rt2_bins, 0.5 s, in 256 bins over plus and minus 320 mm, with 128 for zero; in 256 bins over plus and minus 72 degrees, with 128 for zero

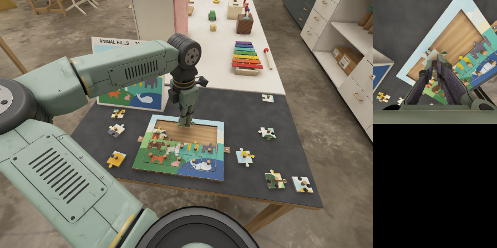R 652 82 74, 0 0 -100, -75 -66 0, 8. Base. Camera 233 12 529, 65 10 -75, 15 -99 0

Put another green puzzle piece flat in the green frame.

0 113 144 120 128 128 131 254 128 128 128
